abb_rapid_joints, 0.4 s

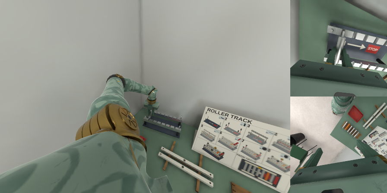R joints 144 34 -99 94 -97 133 -167, 379 -161 1356, 0 0 -100, 0 100 0, 110. L joints 41 89 -66 76 -102 71 12, 317 648 898, 0 0 -100, 74 -67 0, 19. Torso joints 383. Base. Head 72 32. Camera 79 85 1443, 27 81 -53, 95 -31 0
T_ROB_R: MoveAbsJ [144.2,34.1,-99.3,94.2,-97.1,133.5,-166.7], vmax, fine, tool0;
T_ROB_R: g_MoveTo 110.0;
T_ROB_L: MoveAbsJ [40.7,88.8,-65.9,75.5,-102.4,71.3,12.4], vmax, fine, tool0;
T_ROB_L: g_MoveTo 18.9;
Set_torso [383.4];
Set_base [0.0,0.0,0.0];
Set_head [71.7,31.7];

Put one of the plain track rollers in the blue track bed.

T_ROB_L: MoveAbsJ [39.7,87.2,-66.5,73.8,-101.7,69.1,12.5], vmax, fine, tool0;
T_ROB_L: g_MoveTo 0.0;
Set_base [-0.1,0.0,0.0];
